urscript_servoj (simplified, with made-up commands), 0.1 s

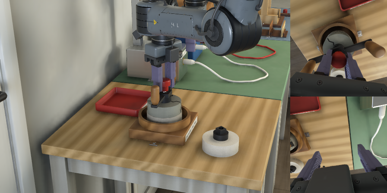R joints 44 62 -84 115 -65 -33 135, 295 -290 188, 0 0 -100, 0 -100 0, 94. L joints 6 -4 -36 83 -58 -90 -117, 319 -41 141, 0 0 -100, -52 -86 0, 34. Torso joints 672. Base. Camera -62 1144 647, 32 -86 -40, -94 -34 -3
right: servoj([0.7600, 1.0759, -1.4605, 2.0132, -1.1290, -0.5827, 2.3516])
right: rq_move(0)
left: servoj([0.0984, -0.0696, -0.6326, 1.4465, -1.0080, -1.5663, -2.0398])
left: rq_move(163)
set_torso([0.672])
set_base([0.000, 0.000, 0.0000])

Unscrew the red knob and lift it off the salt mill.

right: servoj([0.7606, 1.0771, -1.4600, 2.0134, -1.1295, -0.5820, 2.3511])
left: servoj([0.0636, -0.0559, -0.6550, 1.4887, -0.7865, -1.5747, -1.7574])
left: rq_move(190)
set_base([0.000, 0.000, -0.0001])
